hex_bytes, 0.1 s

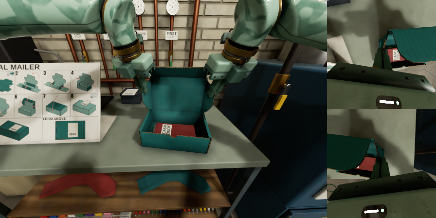R 163 123 344, -8 91 41, 98 0 20, 2. L -70 123 376, 17 92 37, 90 1 -43, 2. Base. Head 5 28. Camera 1155, 0 47 88, 100 0 0

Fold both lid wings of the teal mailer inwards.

81B7A781B73D8529D5FFE81B86281A8D782C635FFF800800800800800
